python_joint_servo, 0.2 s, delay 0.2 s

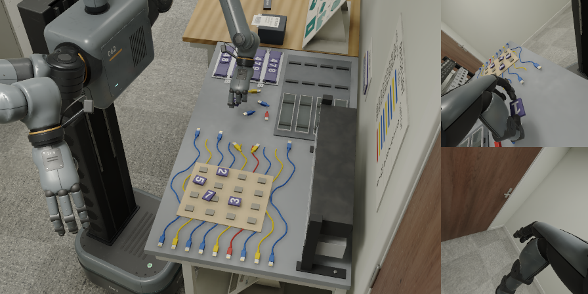R joints 83 144 -68 113 -84 76 -142, 359 -519 482, 0 0 -100, 71 -71 0, 96, tips 17 -13 122, 29 106 123, 6 107 125, -18 107 121. L joints 23 104 -65 128 126 -27 -81, 326 315 67, 2 1 -100, -22 97 0, 18, tips 17 -22 108, 26 -70 110, 6 -45 64, -14 -42 57. Torso joints 731. Base. Camera 902 -932 1296, -31 61 -73, 89 45 -1
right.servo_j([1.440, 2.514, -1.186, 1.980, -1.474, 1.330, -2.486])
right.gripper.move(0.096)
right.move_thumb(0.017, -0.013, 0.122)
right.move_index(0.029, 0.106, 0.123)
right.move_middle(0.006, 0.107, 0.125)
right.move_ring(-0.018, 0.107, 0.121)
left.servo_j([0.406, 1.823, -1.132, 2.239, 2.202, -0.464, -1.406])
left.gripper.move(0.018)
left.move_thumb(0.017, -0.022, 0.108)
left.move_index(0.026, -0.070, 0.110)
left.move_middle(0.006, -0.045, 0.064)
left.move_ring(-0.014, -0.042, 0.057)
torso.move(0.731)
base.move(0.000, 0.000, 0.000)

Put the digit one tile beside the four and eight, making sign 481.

right.servo_j([1.440, 2.513, -1.186, 1.979, -1.474, 1.329, -2.486])
left.servo_j([0.333, 1.885, -1.114, 2.044, 2.380, -0.913, -2.130])
left.gripper.move(0.003)
left.move_thumb(0.018, -0.028, 0.106)
left.move_index(0.026, -0.063, 0.107)
left.move_ring(-0.013, -0.042, 0.057)
